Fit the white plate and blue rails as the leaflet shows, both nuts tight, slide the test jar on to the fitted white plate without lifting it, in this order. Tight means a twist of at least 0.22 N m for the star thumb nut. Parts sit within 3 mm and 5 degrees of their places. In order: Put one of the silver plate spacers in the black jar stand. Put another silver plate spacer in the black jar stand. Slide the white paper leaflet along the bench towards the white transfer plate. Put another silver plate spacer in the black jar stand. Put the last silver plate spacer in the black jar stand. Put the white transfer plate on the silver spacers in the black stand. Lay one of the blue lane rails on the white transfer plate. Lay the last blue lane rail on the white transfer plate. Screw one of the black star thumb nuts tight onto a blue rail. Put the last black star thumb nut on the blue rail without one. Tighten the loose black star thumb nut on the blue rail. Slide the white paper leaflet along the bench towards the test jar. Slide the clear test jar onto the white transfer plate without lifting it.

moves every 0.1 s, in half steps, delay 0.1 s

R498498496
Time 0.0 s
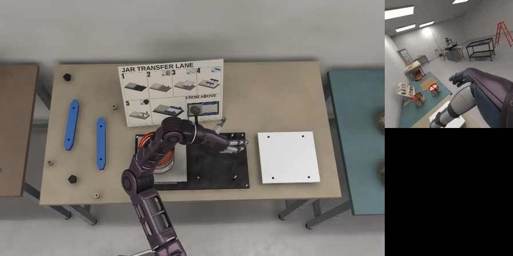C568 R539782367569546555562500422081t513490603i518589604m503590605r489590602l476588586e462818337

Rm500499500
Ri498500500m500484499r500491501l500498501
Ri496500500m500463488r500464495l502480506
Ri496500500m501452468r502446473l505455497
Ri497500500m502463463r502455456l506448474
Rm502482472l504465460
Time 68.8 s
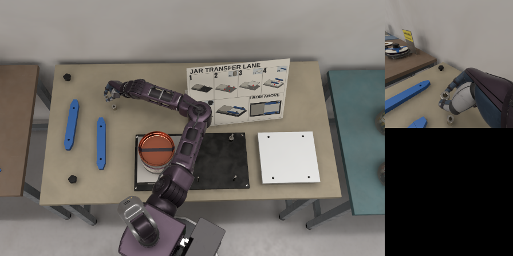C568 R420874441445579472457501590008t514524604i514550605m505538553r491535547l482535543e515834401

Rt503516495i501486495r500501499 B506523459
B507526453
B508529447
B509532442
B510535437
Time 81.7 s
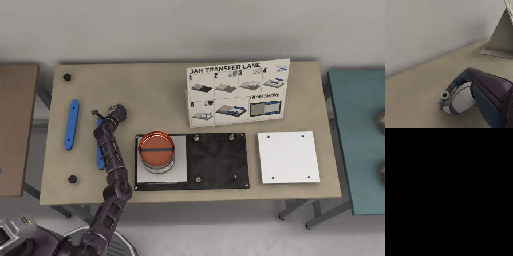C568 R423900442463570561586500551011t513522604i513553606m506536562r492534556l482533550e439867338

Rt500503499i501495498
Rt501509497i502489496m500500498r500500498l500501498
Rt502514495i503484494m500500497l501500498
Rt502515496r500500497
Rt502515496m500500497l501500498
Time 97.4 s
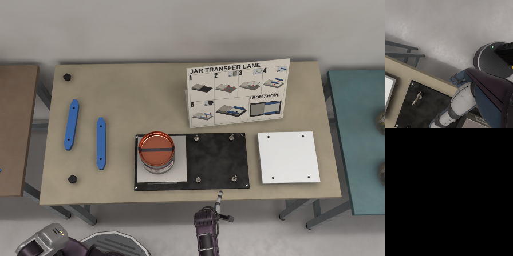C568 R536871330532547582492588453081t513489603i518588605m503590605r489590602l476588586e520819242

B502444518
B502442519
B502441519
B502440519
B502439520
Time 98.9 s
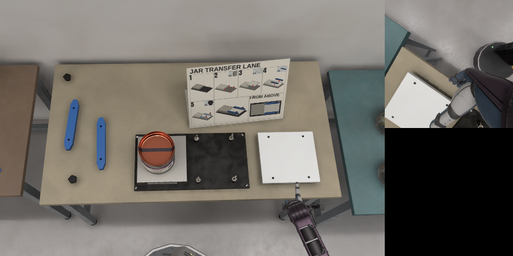C568 R606871339515547587502588452081t513489603i518588605m503590605r489590602l476588586e611819250

B501472509
B500478507
B500484505
B500489503
hold
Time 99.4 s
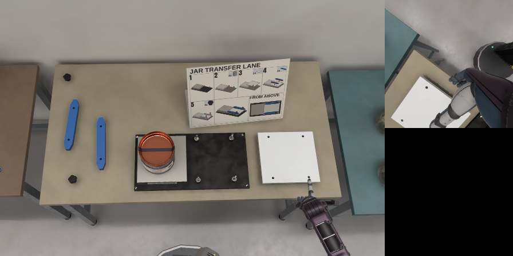C568 R619871342512547588503588452081t513489603i518588605m503590605r489590602l476588586e624820253

hold
hold
hold
hold
R500530509t500507501i500496500m500495500r500496500l500497502
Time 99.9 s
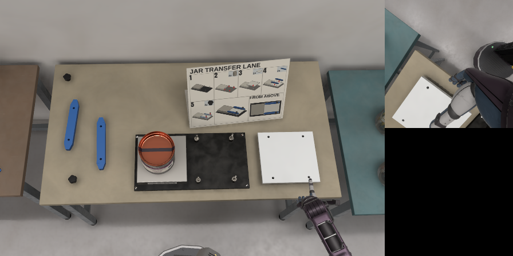C568 R620871342512547588504588452081t513489603i518588605m503590605r489590602l476588586e626819253

R499560519t500517501i500488500m500488500r500489500l500491505
R498582529i500489500m500488500r500489500
R500588532t500513500m500488500r500489500l501491504
R499588535t500513500i500492499m500488500r500489500l501490502
R498580542499498498500t500514500i500488500m500488500r500489500l501490501
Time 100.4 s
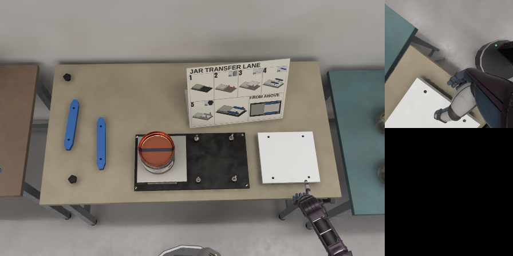C568 R620885347511547588504588452058t513506604i517575605m503577605r489578602l476579590e626826259

R497556552t500508500i500487500m500488500r500489500l500487500
R495528560t500504500i500489500m500489500r500488500l500489500
R496508555t500502500i500495500m500495500r500495500l500494500
R497502540i500496500m500498500r500495500l500496500
R498500522t499500500i501500500l500499500
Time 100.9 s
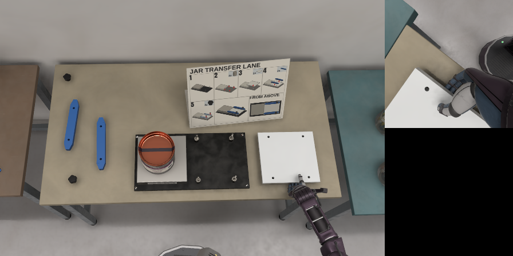C568 R620897359511547587504588452031t513517604i517561605m504560605r489562603l477563592e625839272

Rt500503499i500497499m500499500
Rt501509498i500494499m500498500
Rt501514496i499492498m500496499
Rt501512497i500493499m500497499
Rt499495502i500499501m500497501r500494500l500495500
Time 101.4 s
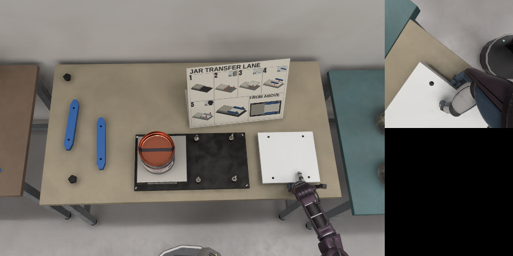C568 R620897363511547587504588452021t513523603i518556604m504557605r489559603l477561592e624841274

Rt499492502i500505501m500497501
Ri500504501r500494500l500495500
Rm500495500r500494499l500495500
R497498499507502501500m500495500r500494500l500495500
R499496498519502501500m500495500r500494500l500497500
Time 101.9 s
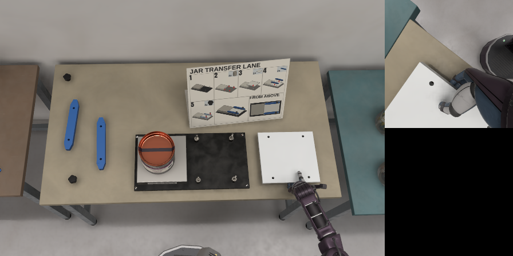C568 R620897363511547587505588452022t512520604i517557605m504552605r489553603l477556592e624841274

R499492498530502500500r500495500l500501500
R499490498534502499500t501514497i500493498m500497498r500497499l500499500
R498488497537502500500t503527491i500486496m500493496r501498499l500498500
R496488497538502502500t504534485i499482494m500490495r501499499
R496488497536500503500t503525488m501489494r501496498
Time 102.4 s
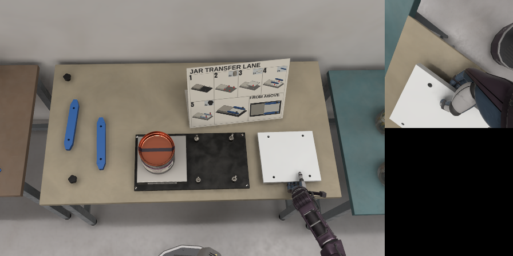C568 R620896363513526596504596474009t513529602i518551604m503549605r489549603l477553592e625838268

R496488497536500503500t503525488i499485494m501486493r501491496l500498500
R496486497538500502500i500484494m501484493
R497484499537500500500t503527486l500498500
R499478498536500498500t504529485i500487495r501493497l500498499
R497468499536500494500
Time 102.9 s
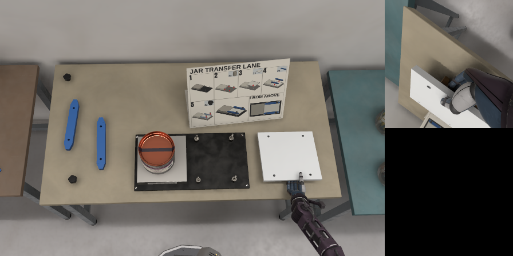C568 R620892363513495599502600505008t513528603i517548603m501549605r490548602l477550592e626837264

R497460499535500492500t504532483i500489496r500495498l500498500
R497454502534502490500
R495462503526500493500
R495474503t504531484m504483492r501495498l500499500
hold
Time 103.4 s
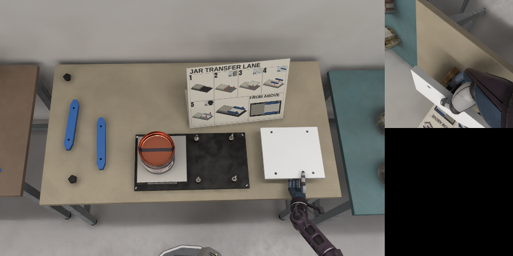C568 R620884363512470595509595529009t512528603i517549604m500550606r489548602l477548592e626836263

hold
R498494501505502502500
hold
R496496500505500502500
R496496500505500502500
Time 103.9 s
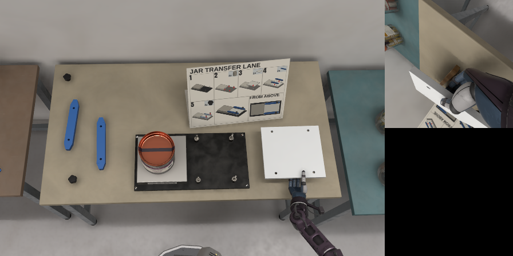C568 R620882363512469594509595530009t512528603i517549604m503551607r489550602l477547592e626836263

R496496500505500502500
hold
hold
R498494501
Rm501482491r501495498l500499500
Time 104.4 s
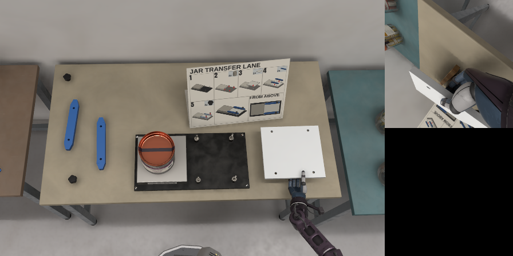C568 R620883363512468594509595531009t512528603i517549604m503551607r489550602l477547592e626837263

R492482493505500502500
R478462478506500506500
R467440470
R466428471506500506500
R466434480506500506500m502481490r500496499l500498499
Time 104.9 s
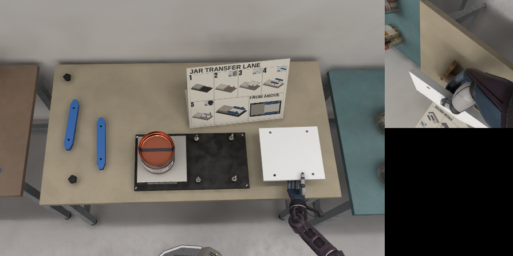C568 R616875358513468594507595532009t512528603i517549604m503551607r490550602l477547592e626830261

R470450487506500506500
R476468493506500506500
hold
hold
hold
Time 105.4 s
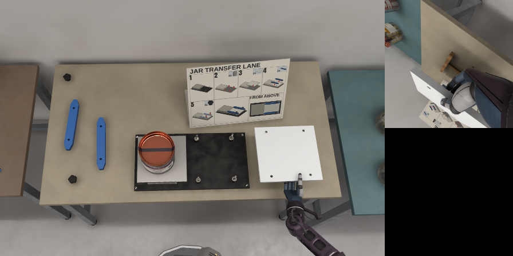C568 R611867356514467593503595532009t512528603i517549604m501551607r489549602l476546591e626822258

Rm503480489
hold
R496494500
R494494501
Rm499481490l500499500
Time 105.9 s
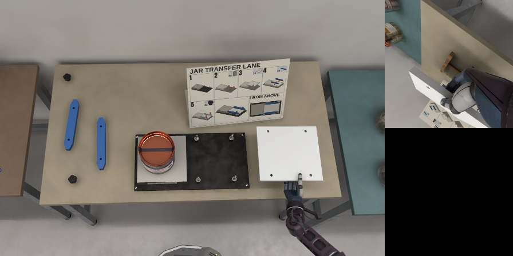C568 R611867356514467593503594533009t512528603i517549604m505551607r489550603l476547591e626822258

hold
hold
hold
B500507500
B500519501
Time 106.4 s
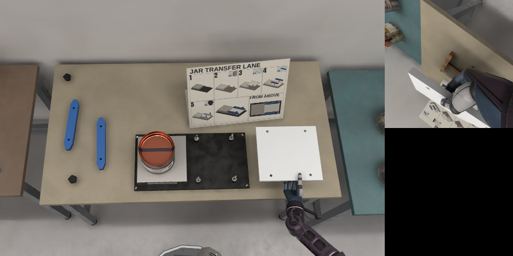C568 R611867356514467593503594533009t512528603i517549604m507550606r489551603l476548592e626822258

B499532502
Rt506531483l501498500 B499542502
B499552502
B499558502
B499562503
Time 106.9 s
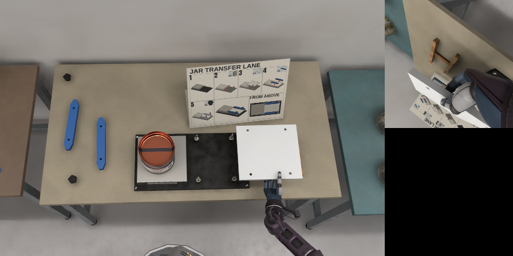C568 R592867357514467594503594533009t512528603i517548604m507550606r489551603l477548592e608822260

Rm498481489l501497499 B499562503
B499561502
B499554502
B499547502
B499536502
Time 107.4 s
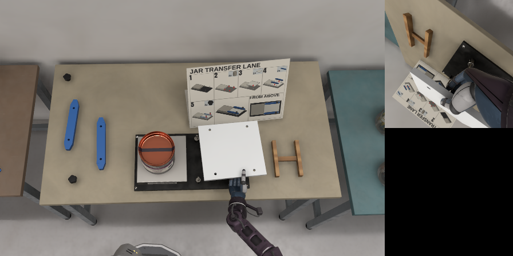C568 R555867359512467594503594533009t512528603i517549604m501551606r489550602l478546592e575822262

B499524501
Rr500497499l499499500 B500511500
hold
hold
hold
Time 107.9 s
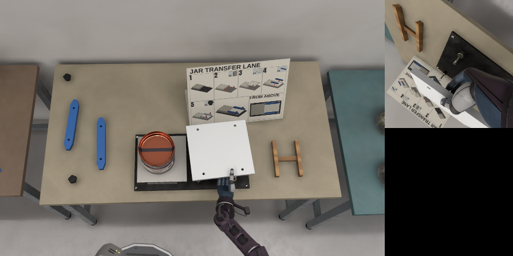C568 R547867360512467594503594533009t512528603i517549604m501551606r489550602l477546592e563822263

hold
hold
hold
Rm503480489l499498500
hold
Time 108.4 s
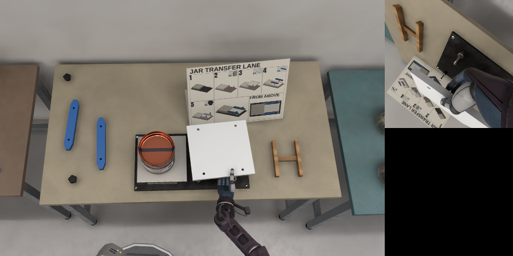C568 R547867360512467594503594533009t513528603i517549604m501551606r489550602l477546592e564822263

hold
R482514496504500503500
R469536494l501499499
R471556497503500505500
R481560503
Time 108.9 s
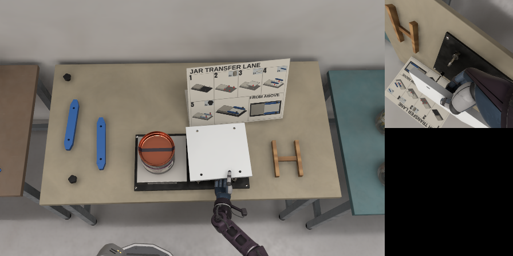C568 R543872359513467594502595533009t513528603i517549604m505551606r489550603l476547592e564826264

R491552505r500497500l501497499
R493540504504500503500
R496520502
R496504500r501494499
hold
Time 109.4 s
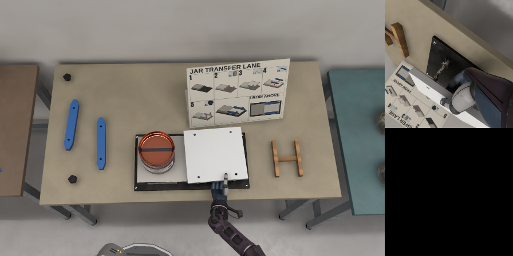C568 R542883360513468594501595533009t513528603i517549604m505551606r488551603l477547592e563837266

hold
Rr501493498
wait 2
R497496499505502502500
R497496499505506502500
R496498500505508502500
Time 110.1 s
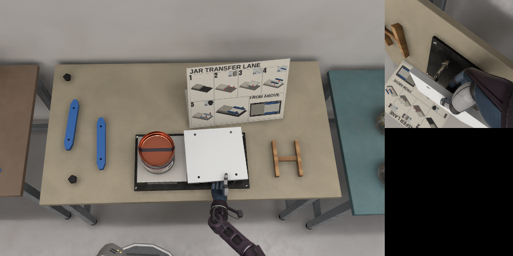C568 R542883359514467593501594533009t513528603i517549604m505550606r489550604l477546592e563837266

R496496502505508502500
hold
hold
hold
hold
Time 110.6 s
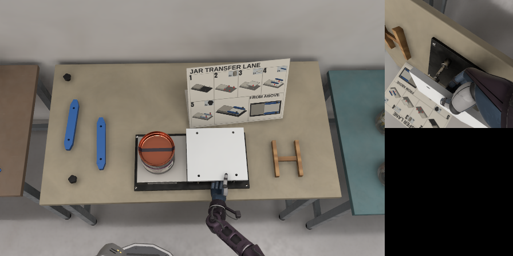C568 R542883360518467593502594533009t513528603i517549604m505550606r489550604l477546592e563839267

R497498499
R497500499504500500500
R497502499
R496504500
R496504500
R496504500503500501500
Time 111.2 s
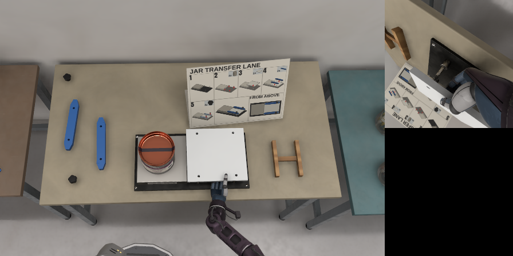C568 R542884359518466593503594534009t513528603i517549604m505550606r489550604l477546592e563840267

R498504501t504531484i500488495m500480489r501492497l502498499
R497506499
R497506499
R497506499l500499500
R497506499
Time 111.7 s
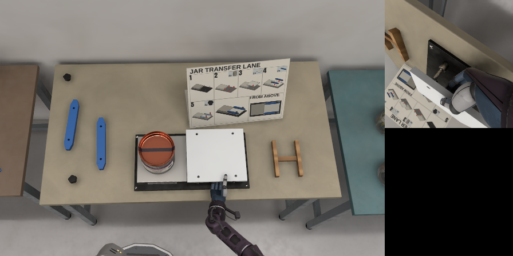C568 R542886359518467593503594533009t513528603i518549604m503550606r488550604l478546591e562841267

R496504500l499501500
R496504500
R498504501
R497502499
hold
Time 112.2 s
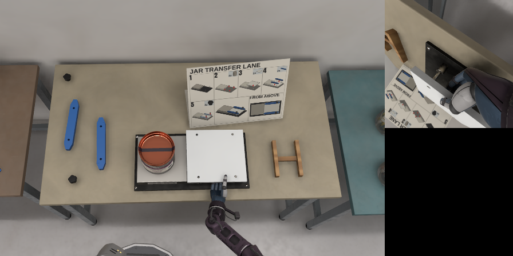C568 R542889360518467593503594533009t513528603i518549604m502550606r488549604l477547591e562843267

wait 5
Rt503531484l500499500
hold
hold
R499496498495490498500
R500498500483482493500
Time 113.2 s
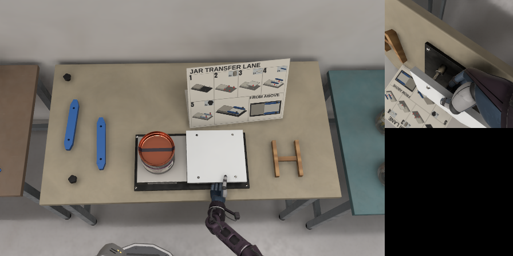C568 R542889359518467593503594533009t513528603i518549604m502550606r488549604l477546592e562843267

R502500499476478493500
R501502497473480492500
R501500497470488495500
R499500498466498500500
R497500499464504501500
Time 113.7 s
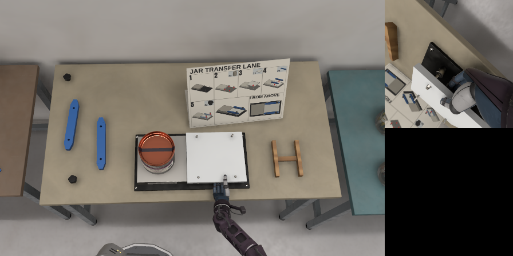C568 R542891359502487599505599513008t513529603i518549604m502548605r489548603l477546591e563835266

R496500500462506502500
R496502500462506502500
R496502500462506502500
R496502500462506500500t502530484m502483490l500497499
R496504500460506501500
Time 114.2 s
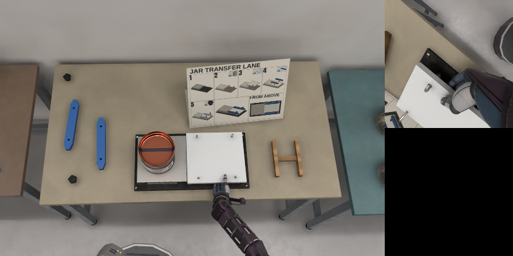C568 R543892359507519598505598481007t513529603i518549604m502548605r489548603l477548592e563835268

R495502498464504501500
R495502496469504501500
R496500497480502501500t502529484l502494498
hold
hold
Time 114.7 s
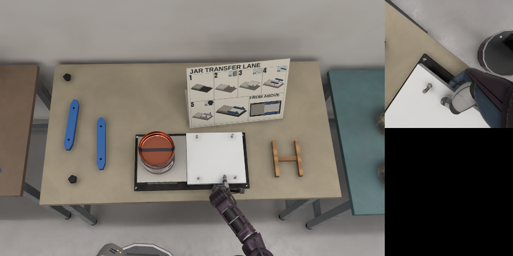C568 R542894359511543590505590456008t513529603i518550605m504548605r489548603l476551592e562840273

Rt502529485i499487494m501484490l503493498
hold
R497502499494502501500t500516495i499493498m501491496r501497499l502497499
Rt501500500i500500501m501499500r500499500l499500500
R497500499t500498500i500502500m501502500r500502500l500502500
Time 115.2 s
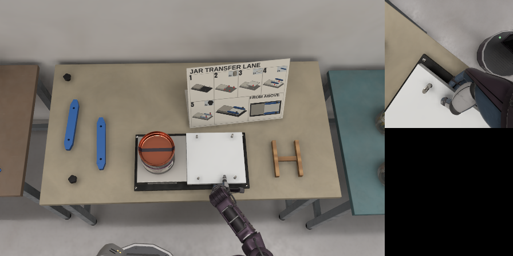C568 R542894359511545589505589455008t513529603i518550605m502548605r489548603l476551592e562840274

Rt500497500i500504500m500504500r500504500l500504500
R496496484t500493500i500508499m501508499r499515500l501510499
R494494458t500492501i500508500m501510499r500515499l501508499
R491484437t500495501i500507500m501510498r501508498
R489472429i500501500m500504500r501500498
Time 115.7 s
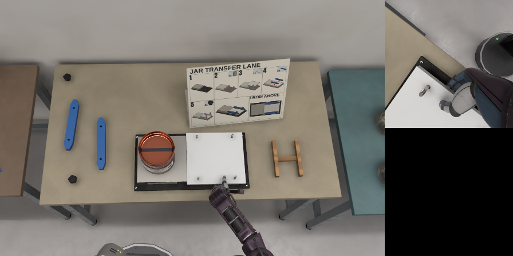C568 R542894356511546588504588453023t513522603i518558605m504556605r488560604l477560592e562838272

R489456438m499500500r501496499l500499500
R493448456l500499500
R496448475
R497458486m500499500
R498472492
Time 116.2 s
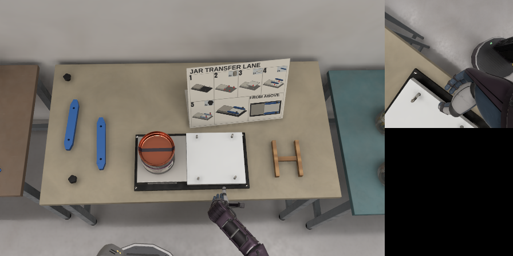C568 R540884342511546588504588453027t513520604i518559605m503559605r489559602l477561592e564823262

R498486496
hold
hold
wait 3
R498502501
hold
